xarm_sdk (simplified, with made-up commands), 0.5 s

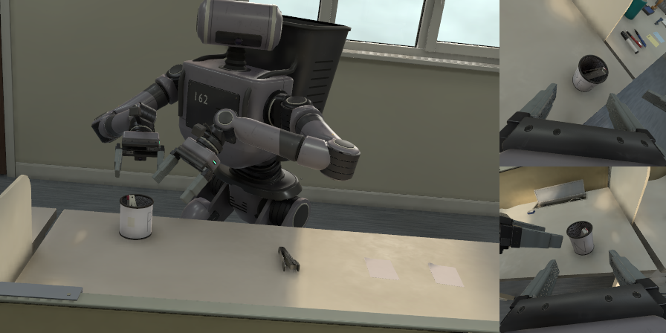R 485 102 107, 55 69 -47, 77 -63 -1, 94. L 484 231 108, 71 -11 -70, 3 -98 18, 94. Camera 1315 1185 612, -72 -62 -33, -68 73 10
right.set_servo_cartesian([485.3, 102.3, 106.7, -178.8, -61.8, 49.7])
right.set_gripper_position(850)
left.set_servo_cartesian([483.6, 231.5, 108.4, 165.8, -44.0, 11.5])
left.set_gripper_position(845)

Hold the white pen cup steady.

right.set_servo_cartesian([485.5, 102.6, 106.5, -178.8, -61.8, 49.7])
left.set_servo_cartesian([468.2, 225.3, 92.7, 181.2, -55.1, -13.0])
